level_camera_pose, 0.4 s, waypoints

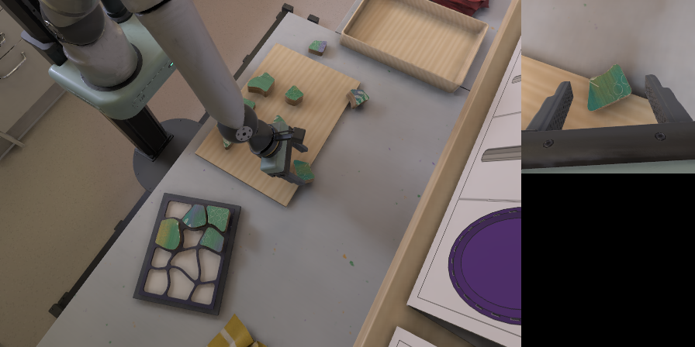R 79 677 257, 61 79 -9, -13 -1 -99, 76. Camera 758, -3 94 33, 100 3 0
R520669314561579491487499401076

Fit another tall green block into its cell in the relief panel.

R521671314561579492487499401072
